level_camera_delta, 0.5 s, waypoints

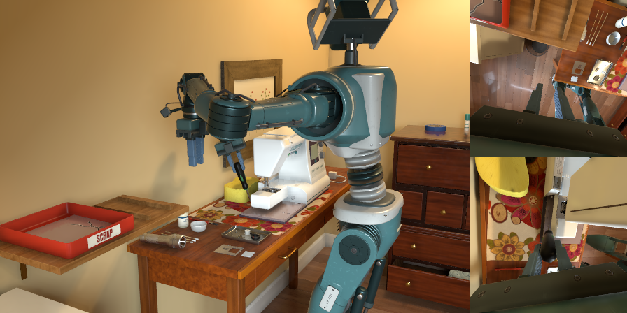R 7 437 1816, 32 95 2, 94 -32 -14, 25. L -112 287 1286, 0 100 1, 48 0 88, 24. Base. Camera 1382, 0 21 98, 100 2 0

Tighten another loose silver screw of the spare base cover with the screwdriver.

R498500499459381497475 L500500500500500500501 B500500500
